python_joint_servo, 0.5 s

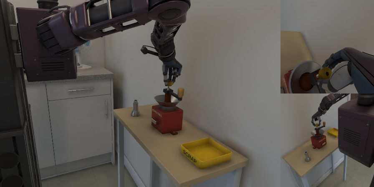R joints 115 48 -124 123 65 -43 56, 475 -101 208, 0 0 -100, 86 51 0, 25, tips 13 21 104, 20 57 105, 5 58 105, -8 36 47, -18 35 43. Torso joints 702. Base. Camera 42 -771 386, 40 87 -28, 91 -41 1
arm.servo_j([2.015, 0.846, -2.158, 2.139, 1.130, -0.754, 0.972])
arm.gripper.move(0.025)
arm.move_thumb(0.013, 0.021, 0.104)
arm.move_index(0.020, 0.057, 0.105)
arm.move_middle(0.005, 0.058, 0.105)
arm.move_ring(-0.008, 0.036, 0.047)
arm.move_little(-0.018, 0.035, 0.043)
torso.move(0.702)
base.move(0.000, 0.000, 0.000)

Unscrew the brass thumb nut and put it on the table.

arm.servo_j([2.003, 1.266, -2.155, 2.324, 1.218, -0.779, 0.553])
arm.gripper.move(0.009)
arm.move_thumb(0.014, 0.042, 0.097)
arm.move_index(0.019, 0.048, 0.103)
arm.move_middle(0.005, 0.046, 0.101)
arm.move_ring(-0.009, 0.035, 0.047)
